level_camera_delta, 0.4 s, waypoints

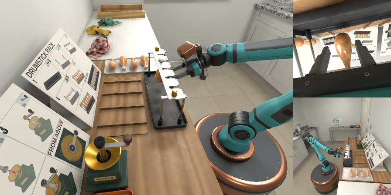R 133 447 698, -90 42 -11, 13 1 -99, 54. Camera 1394, 1 65 76, 100 -1 0

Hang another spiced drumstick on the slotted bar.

R533440546490538486500
